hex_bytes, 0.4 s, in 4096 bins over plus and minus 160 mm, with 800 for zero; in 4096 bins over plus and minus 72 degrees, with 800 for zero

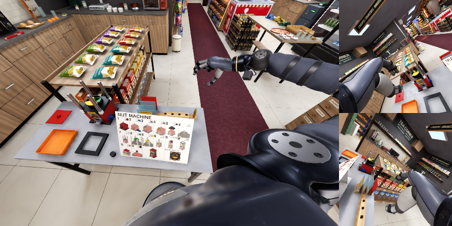R 161 330 477, -43 88 21, -79 -48 39, 73, tips 15 2 124, 23 89 126, 6 91 125, -10 40 66, -21 39 60. L -514 261 124, -2 82 57, 2 57 -82, 35, tips 15 -22 124, 24 -71 125, 7 -71 125, -10 -40 66, -22 -39 59. Base. Head -27 52. Camera 737, 0 79 61, 100 0 0

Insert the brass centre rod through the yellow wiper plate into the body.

6755A9C1A9778EF56B9B98008B280180076F801800740801800800800800800800800800800800800800A48800800800800800800800800800800800800800800800800800800800800
